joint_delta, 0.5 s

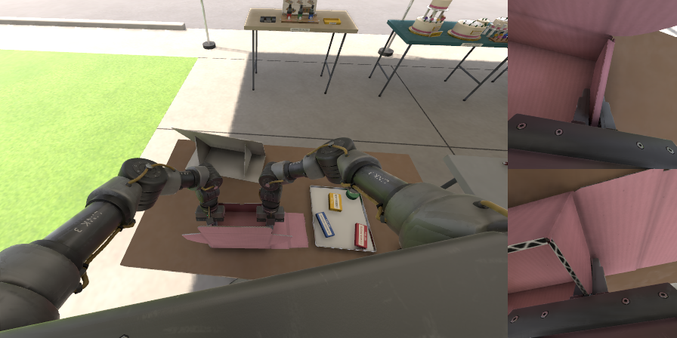R joints 61 10 -118 68 -58 8 -19, 361 -123 803, -42 8 -91, -18 -98 0, 3. L joints 64 -3 -128 50 -62 20 -41, 406 116 807, -42 7 -91, 19 98 -1, 10. Torso joints 929. Base. Head -10 54. Camera 119 -13 1616, 58 -10 -81, -17 -98 0

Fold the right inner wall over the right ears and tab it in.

R495495497483504505493498 L471483511427481503455499 T499 B500500500 E501500
